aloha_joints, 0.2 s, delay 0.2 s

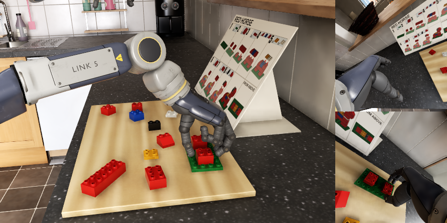R joints 68 57 -78 82 37 -62 31, 565 -411 946, 1 -1 -100, 95 -32 1, 40, tips 14 19 124, 24 74 125, 7 74 125, -10 41 61, -22 40 55. L joints 37 93 -60 96 64 -98 51, 536 147 1218, 0 0 -100, -100 0 0, 96, tips 15 12 123, 21 -106 124, 4 -106 125, -13 -107 122, -28 -104 102. Torso joints 659. Base. Camera 286 -906 1253, 35 86 -36, 92 -39 -3
[0.638, 1.615, -1.053, 1.672, 1.115, -1.710, 0.887, 1.00, 0.015, 0.012, 0.123, 0.021, -0.106, 0.124, 0.004, -0.106, 0.125, -0.013, -0.107, 0.122, -0.028, -0.104, 0.102, 1.183, 0.997, -1.359, 1.428, 0.646, -1.088, 0.539, 0.42, 0.014, 0.019, 0.124, 0.024, 0.074, 0.125, 0.007, 0.074, 0.125, -0.010, 0.041, 0.061, -0.022, 0.040, 0.055, 0.659, 0.000, 0.000, 0.000]

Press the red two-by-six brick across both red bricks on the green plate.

[0.640, 1.614, -1.054, 1.675, 1.114, -1.710, 0.888, 1.00, 0.015, 0.012, 0.123, 0.021, -0.106, 0.124, 0.004, -0.106, 0.125, -0.013, -0.107, 0.122, -0.028, -0.104, 0.102, 1.339, 0.949, -1.415, 1.699, 0.522, -1.277, 0.745, 0.43, 0.015, 0.019, 0.124, 0.024, 0.075, 0.125, 0.007, 0.075, 0.125, -0.010, 0.041, 0.065, -0.022, 0.040, 0.059, 0.659, 0.000, 0.000, 0.000]
